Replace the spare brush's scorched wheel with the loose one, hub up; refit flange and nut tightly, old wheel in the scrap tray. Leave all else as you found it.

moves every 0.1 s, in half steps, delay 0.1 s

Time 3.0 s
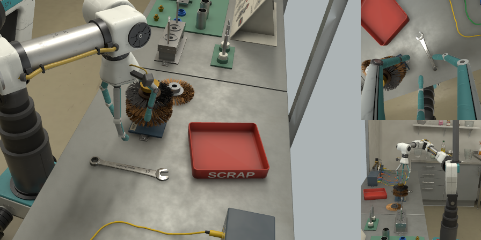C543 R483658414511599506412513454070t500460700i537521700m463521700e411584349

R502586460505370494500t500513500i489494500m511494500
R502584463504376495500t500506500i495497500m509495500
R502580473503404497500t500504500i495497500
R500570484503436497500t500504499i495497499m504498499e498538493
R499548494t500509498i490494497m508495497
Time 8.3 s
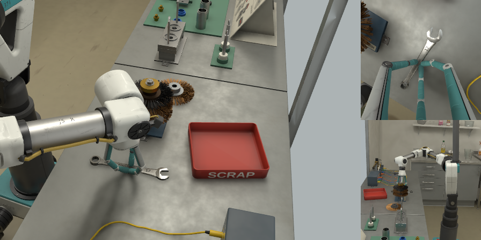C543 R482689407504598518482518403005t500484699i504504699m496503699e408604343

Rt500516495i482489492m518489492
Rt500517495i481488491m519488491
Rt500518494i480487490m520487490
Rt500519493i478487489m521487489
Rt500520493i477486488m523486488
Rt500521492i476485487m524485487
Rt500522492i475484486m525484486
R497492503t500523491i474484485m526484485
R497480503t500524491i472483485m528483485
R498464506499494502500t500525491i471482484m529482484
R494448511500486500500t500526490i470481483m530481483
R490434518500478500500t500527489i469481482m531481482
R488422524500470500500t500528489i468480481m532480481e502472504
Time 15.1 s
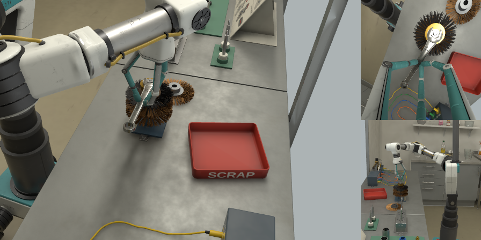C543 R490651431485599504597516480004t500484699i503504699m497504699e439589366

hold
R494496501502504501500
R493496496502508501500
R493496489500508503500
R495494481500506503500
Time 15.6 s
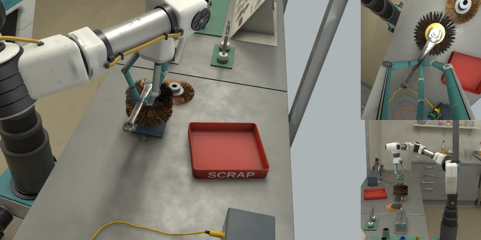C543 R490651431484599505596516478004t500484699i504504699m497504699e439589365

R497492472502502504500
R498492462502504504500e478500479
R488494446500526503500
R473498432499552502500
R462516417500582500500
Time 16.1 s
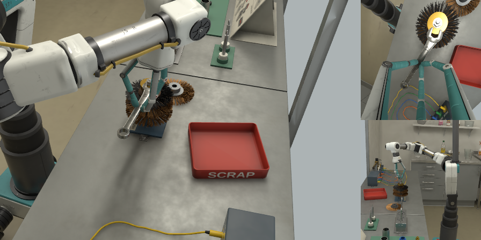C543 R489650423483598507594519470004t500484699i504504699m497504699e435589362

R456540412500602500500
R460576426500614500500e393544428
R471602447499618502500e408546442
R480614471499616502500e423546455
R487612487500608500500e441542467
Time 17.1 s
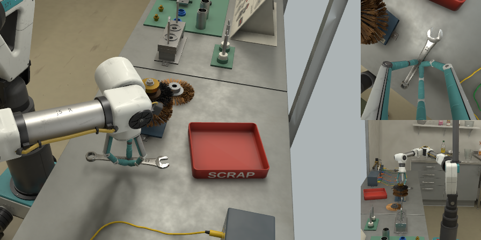C543 R482683407502598518492519402004t500484699i504504699m497504699e408602343

R497538503
R499522502
R499510502
hold
hold
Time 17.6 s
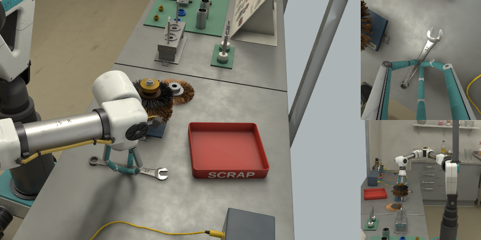C543 R481689407504598518482519403004t500484699i504504699m497504699e407605343

hold
Rt500528489i469480481m531480481
Rt500515495i487490492m513490492
Rt500500499i507502499m492502499
Rt500494501i515507501m485507501
Rt500493501
hold
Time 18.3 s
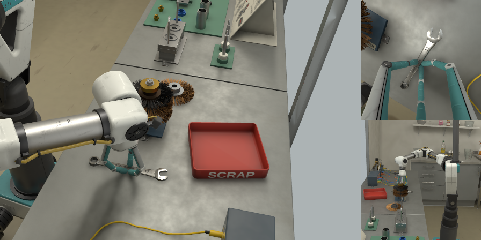C543 R482689407504598518482519403015t500483698i510507698m490506698e407605343

Rt500499500
Rm498501500
R499488502i501500500m498501500
R499470502m498501500
R501448511498514499500
R503432528497540500500m501500500e503464505
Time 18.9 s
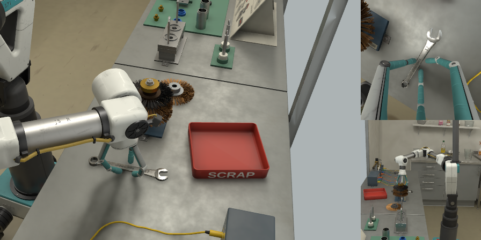C543 R481687407504598518482518403031t500478699i519511700m481511699e407605343

R506418546496570502500m501500500
R508408563495594503500
R510402573493612505500
R512400577494620508500e560420544
R513398578494624508500e567410557
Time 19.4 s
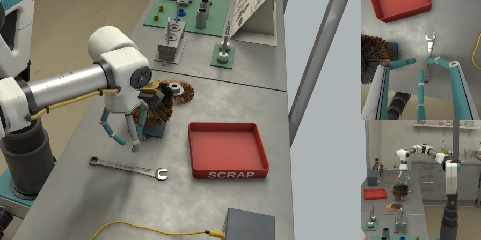C543 R484670416510599511434515427031t500478699i519511700m482511699e412595346

R516398578495624509500e566404567
R515400580497626510500
R516402581500626510500
R517406586501626508500
R519414591504624508500e551426586
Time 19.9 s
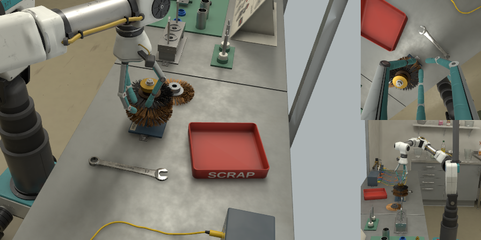C543 R487650431508600500400508503031t500478699i519511700m482511699e426576360

R519432596504622508500e549432589
R521456600505616507500e547444588
R519488593505602507500e544464575
R516516575505584504500
R511538550503560503500
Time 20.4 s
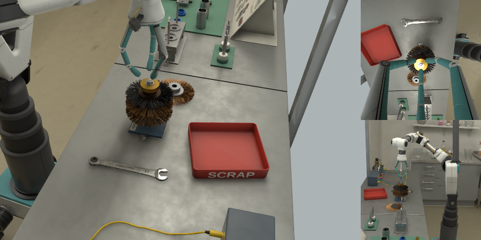C543 R491641449501600499432502573031t500478699i519511700m482511699e436563378

R504548527
R501548511
R499540504
R497528503
R497516503501500498500
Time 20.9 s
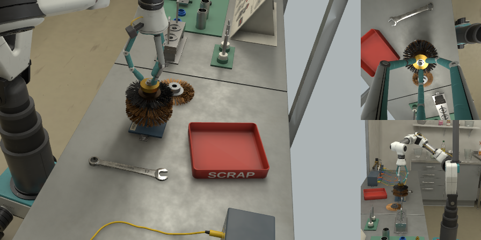C543 R492650454500600499448500586031t500478699i519511700m482511699e441564382

hold
hold
hold
hold
Rt500505500i495498500m504497500
R500498503
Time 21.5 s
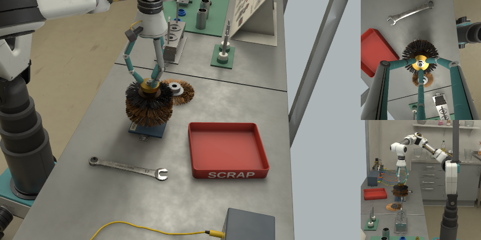C543 R492651454500600500448500586030t500478699i519511700m482511699e441565382

Rt500505500i495497500m504497500
Rt500505500i496497500m504498500
Rt500505500i496497500m504498500
Rt500505500i495497500m504498500
Rt500501499i498499499m501499499
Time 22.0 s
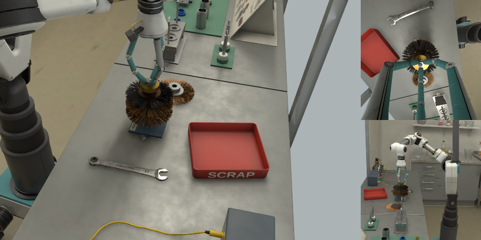C543 R492651454500600500448500586014t500486700i511507700m488507700e441565382

Rt500505498i493496497m506496497
Rt500510496i488493495m512493495
Rt500512496i486492494m514492495
R499496504500478500500
R499496504500436500500
R499496504500398500500
R499496504500374500500e511534486
R499496504500364500500
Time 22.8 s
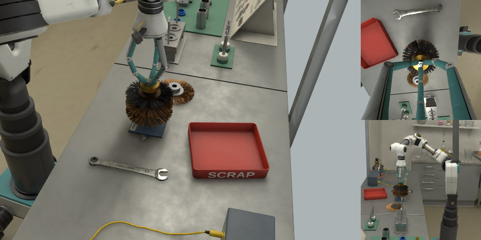C543 R492651454500600500427500569012t500487699i510506699m489506699e442568381

R499496504500362500500
R497496503498362499500
R499496504498362499500i487491495m513494495
R499496504498360499500e509532489
R499496504500360500500
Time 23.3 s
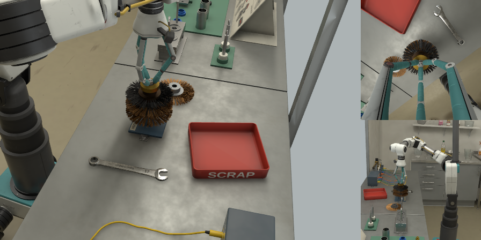C543 R492651454500600500402500481012t500487699i510507699m489506699e445575379

R497498503500360500500
R497496503500360500500t500510497i486490494
R497498503500360500500e508532491
R497496503500360500500
R497496503500360500500
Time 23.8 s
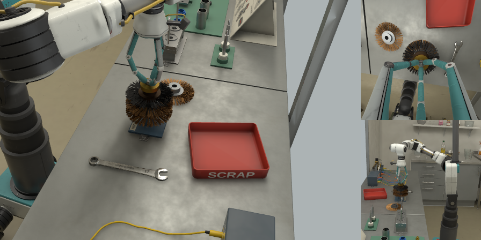C543 R492651454500600500460500408012t500488699i511507700m489507699e447581377

R497496503498360499500e507526495
R497498503498360499500
R497496503498360499500
R497498503500362500500
R499496502500362500500e507524498
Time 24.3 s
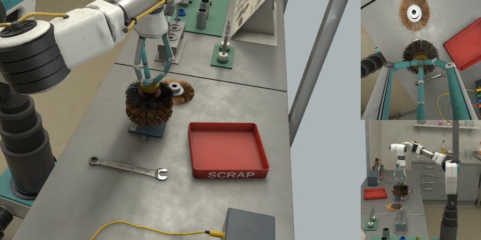C543 R492651454500600500553500415012t500488699i511507700m489507699e449586377

R499498502500360500500
R497496503500360500500
R499496504499360502500e507522501
R499496504498360499500
R499496504498384499500
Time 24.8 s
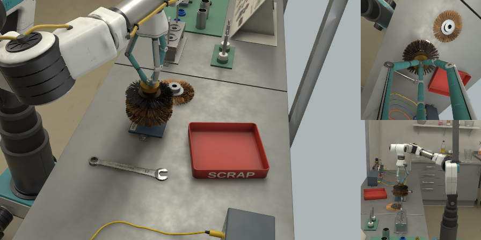C543 R492651454500600501600500505012t500488699i510507700m489507699e450592377

R497498503498424499500
R499498502
hold
hold
hold
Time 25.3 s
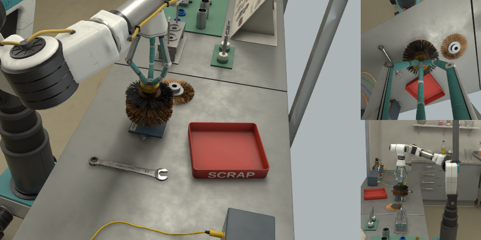C543 R492651454500600500589500546012t500487699i510506700m489506699e451593377

hold
R499498502500502500500t500508497i490492495m511495496
R499498502500506500500t500503499i497497499m504498499
R499498502500518500500t500499500i501500500m499500500
R497496503500534500500t500499500i501501500m499501500
R497498503500568500500t500498500i501501500m498501500e496488499
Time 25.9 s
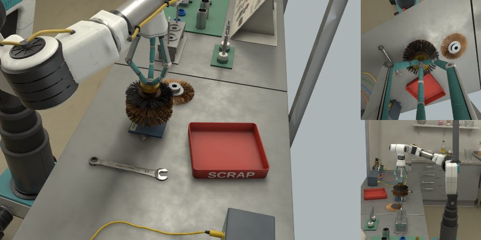C543 R492651454500600500591500541015t500486699i512507700m488507700e451593377

R499498504500600500500t500498500i501501500m498501500
R499498504500624500500t500496500i503502500m497502500
R499498504500636500500t500497500m498501500e491482495
R499498502500640500500i503502500
R499498502500640500500i501501500m499500500
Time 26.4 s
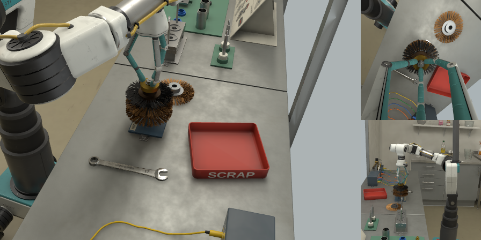C543 R492651454500600500598500479023t500482699i515509700m485509700e450590377

R499498502501640498500
R499498502501640498500e487474497
R499498502500642500500
R497498503500642500500
R499496504500642500500
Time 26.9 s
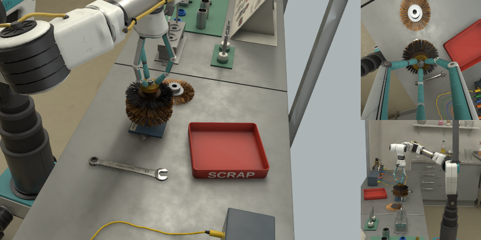C543 R492651454500600500537500407025t500482699i516510700m484509700e448585377

R499496504500642500500e488474498
R497498503500640500500
R499498502500640500500
R497500503500640500500e489474501
R497498503500642500500
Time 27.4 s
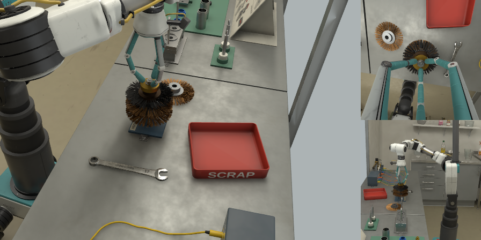C543 R492651454500600500444500417025t500482699i516510700m484509700e446579378

R499498504500642500500
R497498503500642500500e486466507
R500498503500642500500
R499498502500642500500
R499498502500640500500
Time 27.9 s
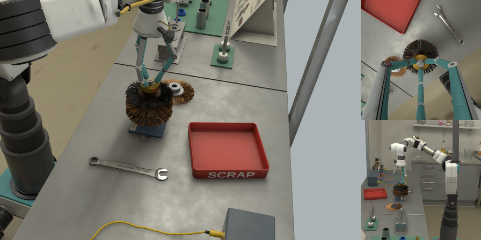C543 R492651454500600500400500501025t500482699i516510700m484509700e444573379

R499498502500640500500
R499498502500640500500e484462513
R499498504500642500500
R497498503500642500500
R499498504500634500500
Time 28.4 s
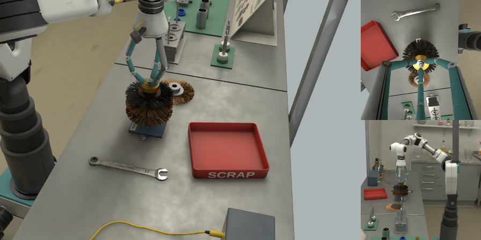C543 R492651454500600500445500583025t500482699i516510700m484509700e441565382

R499498502500598500500
hold
hold
R499498502500508500500
hold
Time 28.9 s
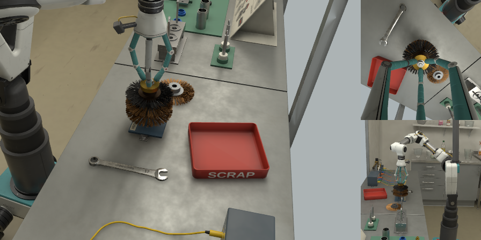C543 R492651454500600500504500600025t500482699i516510700m484509700e439561384

hold
hold
Rt500505500i495496499m505498500
hold
Rt500505500i495497500m505498500
Rt500505500i496498500m505497500
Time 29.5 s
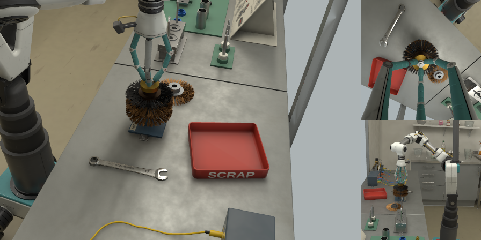C543 R492651454500600500505500600016t500486699i512507699m487508700e439560384

Rt500503499i497498498m504497498
R499498504t500506497i492495496m509494496
Rt500510496i487492494m514492494
Ri487492495m514492494
R497496503500476500500i487493495
R497496503500432500500
R499498502500392500500
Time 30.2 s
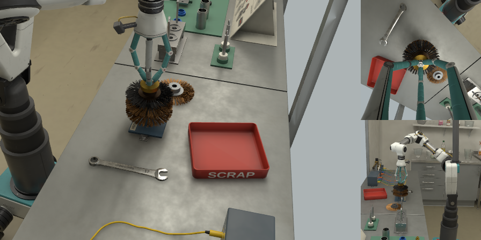C543 R492651454500600500498500600012t500487699i510506699m489506699e439561384

R500498503500368500500i488492495m514494494e514538480
R499498504498358499500
R499496504498354499500
R499496504498352499500
R500496503500352500500
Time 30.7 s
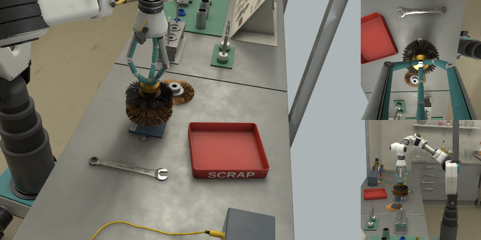C543 R492651454500600500420500560012t500487699i511506699m489506699e442568381

R497496503500352500500e511538486
R497496503500354500500
R497496503498354499500
R499496504498354499500
R499498504498352499500e510534490
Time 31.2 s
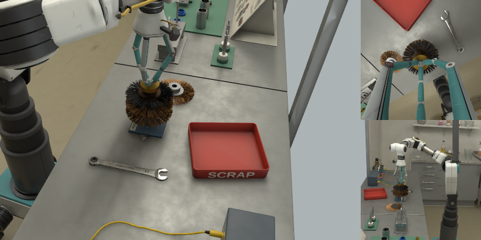C543 R492651454500600500407500463012t500487699i511506699m489506699e445575378

R499496504500352500500
R497496503500352500500
R497498503500352500500
R497498503500352500500e506530492
R497496503498352499500
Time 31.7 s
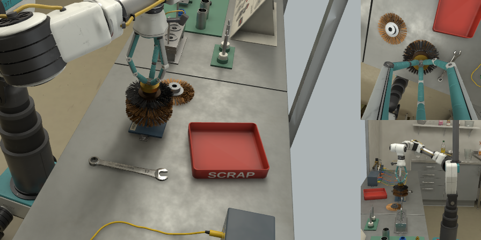C543 R492651454500600500494500400012t500488699i511506699m489507699e448583377

R497496503498354499500
R499496504498354499500
R497496503499352502500e507524498
R500498503499352502500
R499496502500352500500
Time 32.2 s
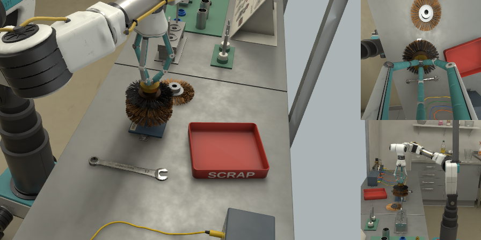C543 R492651454500600500575500434012t500488699i511506699m489507699e449587377

R497496503500352500500
R497496503500352500500
R497498503498354499500i488491495e504518498
R499496504498378499500
R499496502500420500500
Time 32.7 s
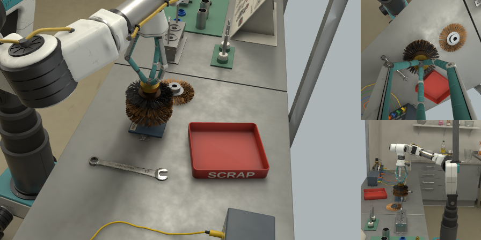C543 R492651454500600500596500529012t500488699i510506699m489506699e450592377

hold
hold
hold
hold
hold
R499498504498502499500t500507497i491493496m510495496
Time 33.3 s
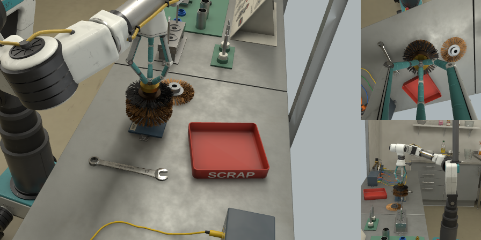C543 R492651454500600501585500553012t500488699i511506699m489506699e451593377

R499498504498506499500t500502499i497498499m503498499
R497498503498516499500t500499500i500501500m499500500
R497496503500534500500t500499500i501501500m499501500
R499498502500568500500t500499500i502501500m499501500
R499498502500602500500t500498500i502501500m498501500
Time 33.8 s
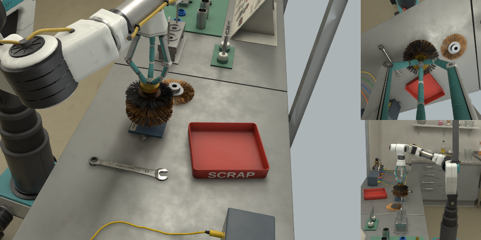C543 R492650454500600500591500542016t500485699i512507699m487508699e451592377

R499498502500624500500t500497500i502501500m498501500
R499498504500634500500i502501500e493478499
R499498504500638500500
R499498504500640500500i501501500m499501500
R497498503500642500500t500499500i501501500
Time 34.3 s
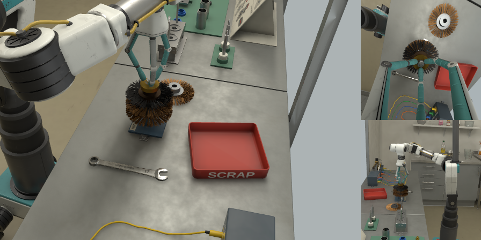C543 R492651454500600500587500450022t500482699i515508699m485509699e449588377

R499498502501642498500
R499498502501642498500m499500500e488476498
R499498502500642500500
R497498503500642500500
R497498503500640500500
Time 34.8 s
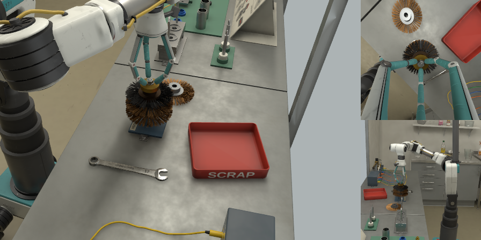C543 R492651454500600500516500401024t500481699i516509699m484509699e448584377

R499498504500640500500e490476500
R499498502500640500500
R500498503500642500500
R497498503500642500500e489472504
R497498503500642500500
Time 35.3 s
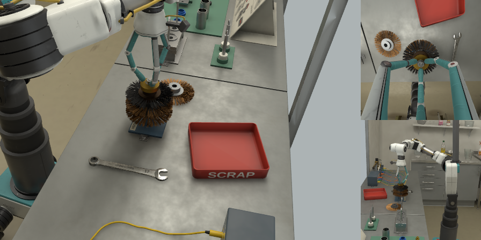C543 R492651454500600500427500432024t500481699i516509699m484509699e446579378

R499498502500642500500
R497498503500640500500e486466507
R500498503500640500500
R497498503500640500500
R499498502500642500500
